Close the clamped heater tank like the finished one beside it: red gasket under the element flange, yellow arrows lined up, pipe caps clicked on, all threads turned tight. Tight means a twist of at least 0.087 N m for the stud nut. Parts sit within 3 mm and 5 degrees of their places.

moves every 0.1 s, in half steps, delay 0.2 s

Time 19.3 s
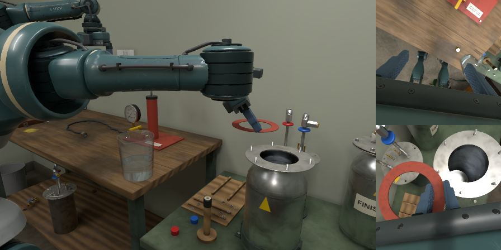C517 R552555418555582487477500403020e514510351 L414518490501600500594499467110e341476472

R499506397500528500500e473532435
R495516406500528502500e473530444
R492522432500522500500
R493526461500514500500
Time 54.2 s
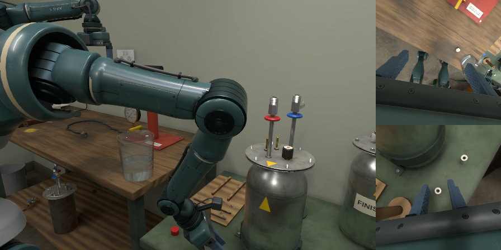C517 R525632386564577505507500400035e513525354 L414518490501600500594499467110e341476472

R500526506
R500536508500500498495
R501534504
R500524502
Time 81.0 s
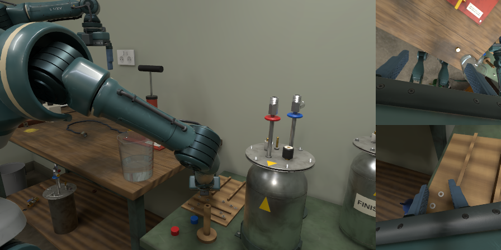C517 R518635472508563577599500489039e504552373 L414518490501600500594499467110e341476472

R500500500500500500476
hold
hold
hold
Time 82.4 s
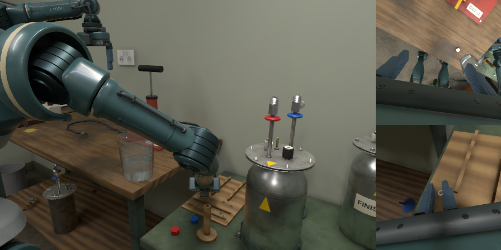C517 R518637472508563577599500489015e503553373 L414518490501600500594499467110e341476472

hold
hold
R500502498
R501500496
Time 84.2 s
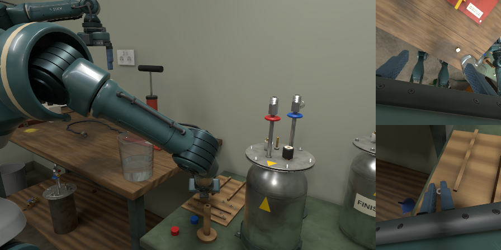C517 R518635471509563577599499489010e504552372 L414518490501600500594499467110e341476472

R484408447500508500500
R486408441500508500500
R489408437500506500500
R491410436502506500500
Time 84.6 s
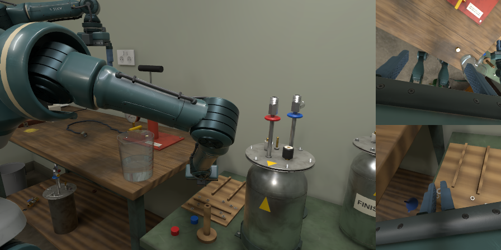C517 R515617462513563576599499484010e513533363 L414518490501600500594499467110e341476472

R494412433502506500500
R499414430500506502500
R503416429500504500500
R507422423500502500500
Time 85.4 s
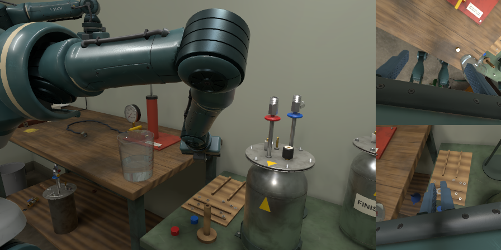C517 R515580430519563575597499476010e505500329 L414518490501600500594499467110e341476472

R536448412
R545452410
R551456412498500501500
R556460415e453464482
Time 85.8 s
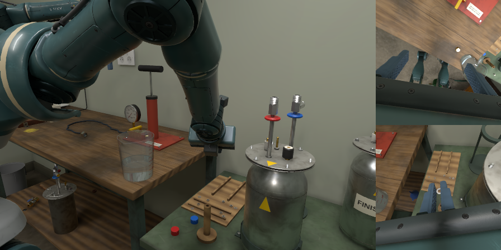C517 R521567411519563576597500476010e490486315 L414518490501600500594499467110e341476472

R564464419e467476490
R575468424e486490497
R584470434500502500500
R594472453500508500500
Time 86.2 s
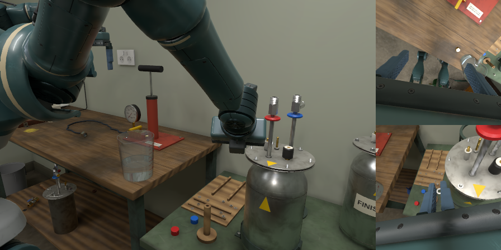C517 R533557392519563575597500476010e479478310 L414518490501600500594499467110e341476472

R603478474500512500500
R609488500500516500500
R608502523500518500500
R594526538499520498500
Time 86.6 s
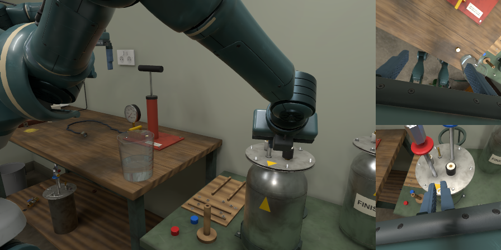C517 R553551382522563575596500472010e483479312 L414518490501600500594499467110e341476472

R574548541499520498500
R544552530500514498500
R517544515
R503526505
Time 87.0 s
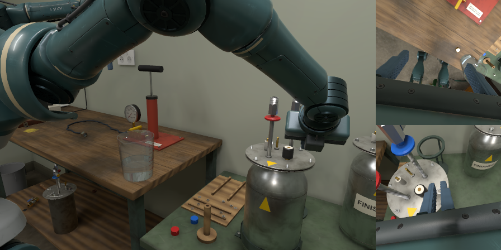C517 R573556388532563571591500459010e496486322 L414518490501600500594499467110e341476472

R500510500500502500500
hold
hold
R501504504
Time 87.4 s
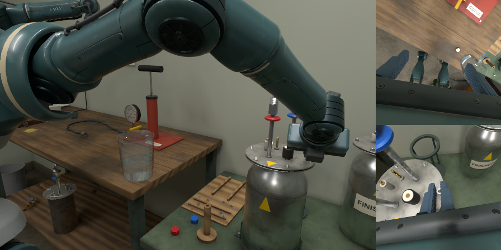C517 R576561390534563570590500456010e499490323 L414518490501600500594499467110e341476472

R502508509
R502514509
R500520506
hold
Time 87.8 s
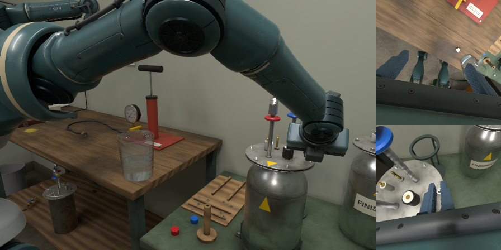C517 R576562390535562570590500456010e499490323 L414518490501600500594499467110e341476472

hold
hold
hold
R501504502500500500510
R501504502500500500508
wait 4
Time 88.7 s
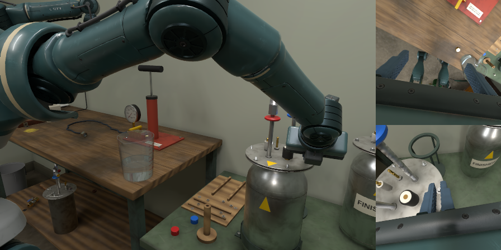C517 R576564391534563570590500456010e500491324 L414518490501600500594499467110e341476472

hold
hold
R500494500
R500476500
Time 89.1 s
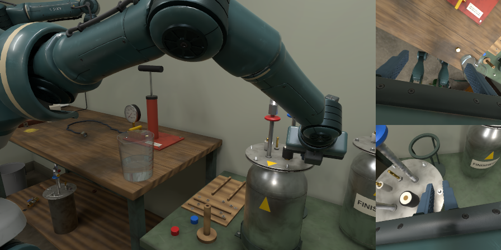C517 R576564391534562570590500456018e500491324 L414518490501600500594499467110e341476472

R498450493500494500500
R488428483502486499500
R471438468509480498500
R451468451516472496500
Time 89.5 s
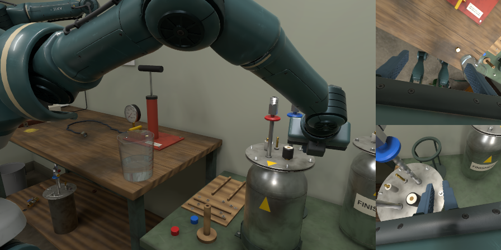C517 R576556390532563571591500459018e498488323 L414518490501600500594499467110e341476472

R432502442517468496503e462522447
R419526443517468498500
R407540452513472499504
R401544461509474498500
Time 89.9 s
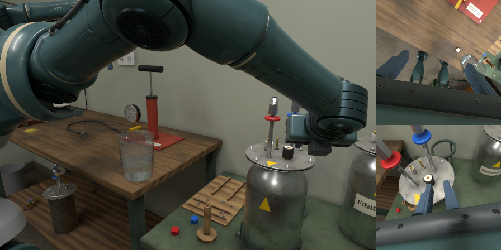C517 R564551379518554582598500478021e491488314 L414518490501600500594499467110e341476472

R397544474504476499504
R395544490500478502500
R395544509495480503503
R400546529492482500500
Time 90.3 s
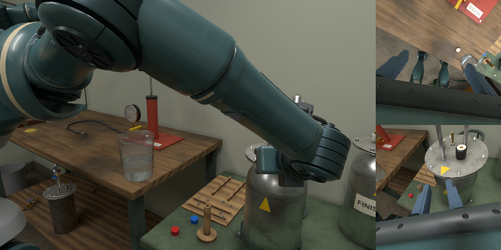C517 R542561372503549587600499496029e482493305 L414518490501600500594499467110e341476472

R412550546490486500503
R427552562488488499500
R440554574488490499500
R452554583490492500500
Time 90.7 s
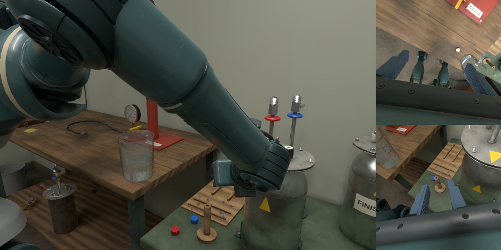C517 R522572379493554584600500508035e478492303 L414518490501600500594499467110e341476472

R464554588490494500504
R473554590490494498500
R481554592490496498500
R486554596492496498500
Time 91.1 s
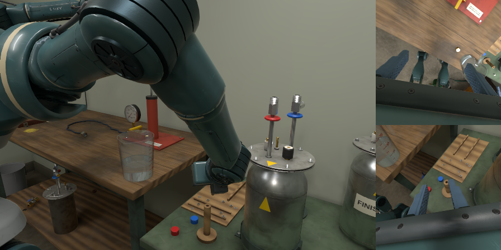C517 R512584398489561579599500514039e488496309 L414518490501600500594499467110e341476472

R491554595492496498500
R493554595492498498500
R495556594492498498500
R498558592492498498500
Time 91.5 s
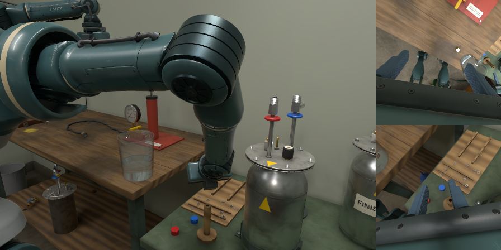C517 R509596419487566574599500517039e503505325 L414518490501600500594499467110e341476472

R500558591494498499500
R501558589494496499500
R502558589495496497500e514556594
R505564588495498497500
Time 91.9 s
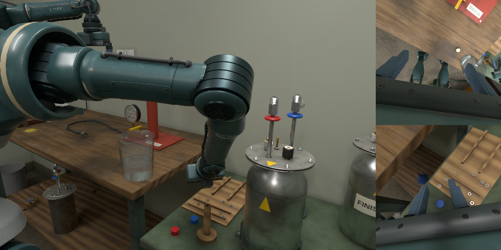C517 R509609439486569571598501519039e513516345 L414518490501600500594499467110e341476472

R503574577492498498500
R505574571494496499500
R503570554496496499500
R500558531497496497500
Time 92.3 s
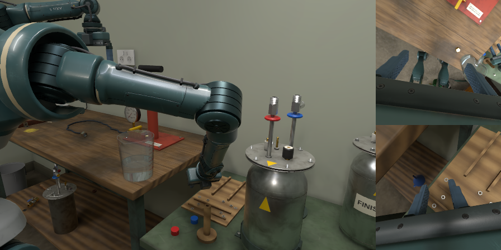C517 R509623458485573567598500522039e514528366 L414518490501600500594499467110e341476472

R502538515
hold
R500504498500500500500
hold
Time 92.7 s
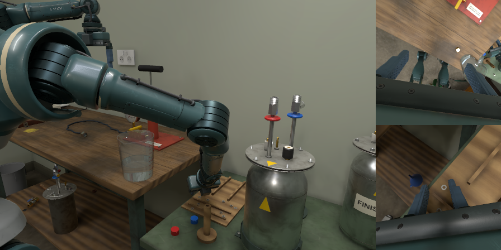C517 R510634464484574565597500524039e510539377 L414518490501600500594499467110e341476472

hold
hold
R503504505500500500492
R506510510500500500483
R505514512
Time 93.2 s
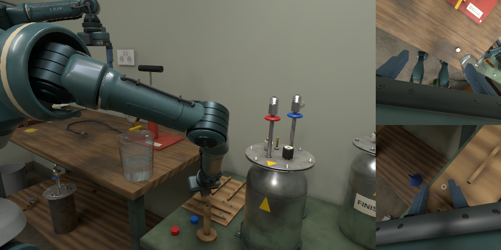C517 R510634464484574565597500524038e510540377 L414518490501600500594499467110e341476472

R505514512500500500493
R504518509
R501520504
R501512502
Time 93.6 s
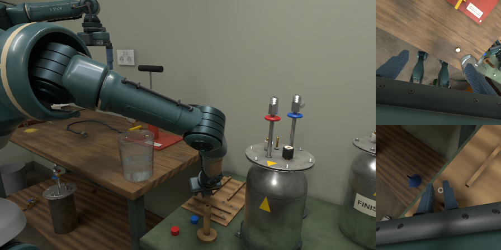C517 R511637467484574565597500524018e508543379 L414518490501600500594499467110e341476472

R500504500
hold
hold
R500502500500500500482
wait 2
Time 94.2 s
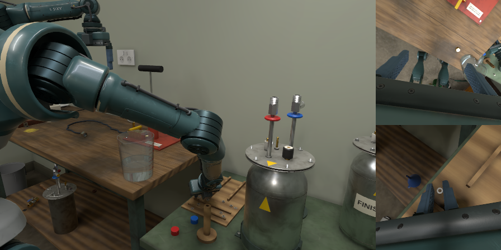C517 R511639467484574565597500524018e507545380 L414518490501600500594499467110e341476472

hold
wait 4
R502500499
R502498499498500500510
R500498500498500500506
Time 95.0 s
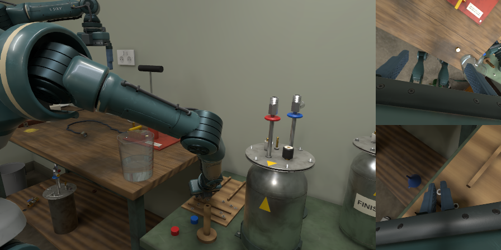C517 R511639467484574565597500524010e507545380 L414518490501600500594499467110e341476472

hold
R500500498
R501500496
R501502496
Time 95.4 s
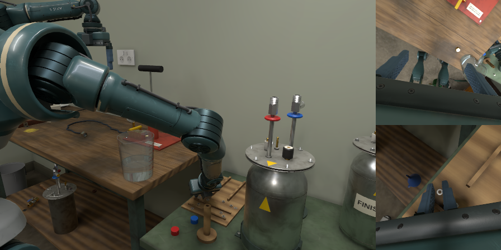C517 R511639467484575565597500524016e507545380 L414518490501600500594499467110e341476472

R500504498
R500504500
hold
hold
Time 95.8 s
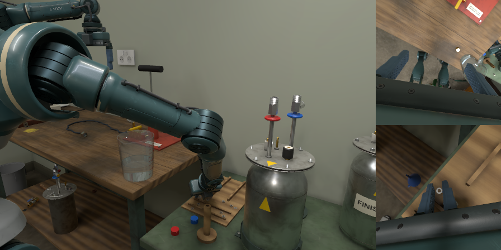C517 R512639466484575565597500524016e507545380 L414518490501600500594499467110e341476472

R500502500500500500484
hold
hold
hold
hold
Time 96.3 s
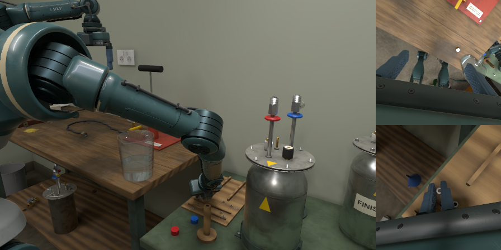C517 R511639466484574565597500524010e507545380 L414518490501600500594499467110e341476472

hold
R500484500
R500464500
R498440493
R492426484500498500500
R487414470500494500500
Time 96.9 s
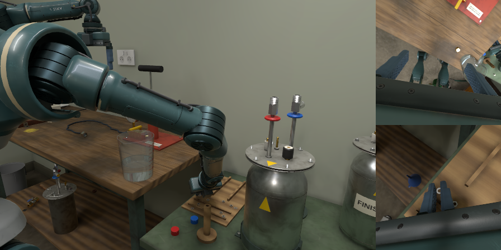C517 R511635466484575565597500524010e509542379 L414518490501600500594499467110e341476472

R482408458500488502500
R480408450500486502500
R479412443501486502500
R481416437501488502500
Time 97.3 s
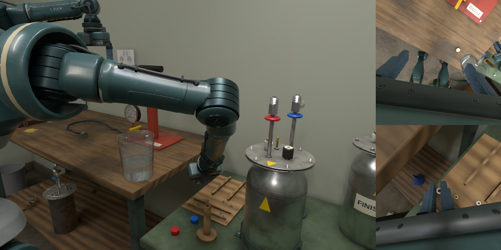C517 R509618460481575564596500528010e515525371 L414518490501600500594499467110e341476472

R483418434500490500500
R488420433500492500500
R493424430
R500426426
